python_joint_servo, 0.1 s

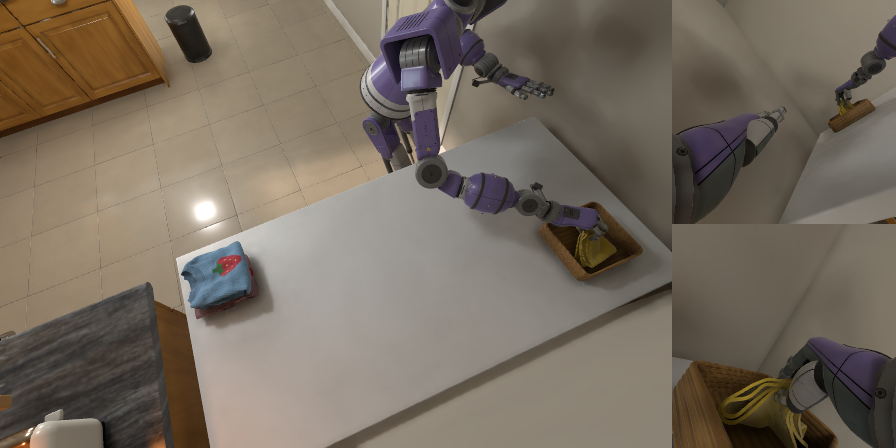R joints 47 33 -30 75 -2 -9 47, 675 -239 887, 66 15 -74, 74 7 67, 5, tips 15 39 123, 23 59 126, 4 59 127, -12 52 122. L joints -22 29 -1 125 -4 8 23, 346 182 876, 69 -26 -67, -63 24 -74, 29, tips 55 -104 74, 27 -144 97, 4 -153 102, -17 -145 97. Torso joints 468. Base. Camera 339 -979 1833, -32 35 -88, 84 53 -9
right.servo_j([0.826, 0.574, -0.532, 1.304, -0.034, -0.151, 0.815])
right.gripper.move(0.005)
right.move_thumb(0.015, 0.039, 0.123)
right.move_index(0.023, 0.059, 0.126)
right.move_middle(0.004, 0.059, 0.127)
right.move_ring(-0.012, 0.052, 0.122)
left.servo_j([-0.389, 0.509, -0.020, 2.178, -0.069, 0.137, 0.410])
left.gripper.move(0.029)
left.move_thumb(0.055, -0.104, 0.074)
left.move_index(0.027, -0.144, 0.097)
left.move_middle(0.004, -0.153, 0.102)
left.move_ring(-0.017, -0.145, 0.097)
torso.move(0.468)
base.move(0.000, 0.000, 0.000)

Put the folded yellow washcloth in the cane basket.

right.servo_j([0.809, 0.551, -0.500, 1.319, -0.051, -0.184, 0.812])
right.gripper.move(0.000)
right.move_thumb(0.019, 0.065, 0.112)
right.move_index(0.020, 0.040, 0.118)
right.move_middle(0.004, 0.049, 0.122)
right.move_ring(-0.012, 0.051, 0.122)
left.move_index(0.027, -0.143, 0.097)
left.move_middle(0.004, -0.152, 0.103)
left.move_ring(-0.018, -0.144, 0.098)
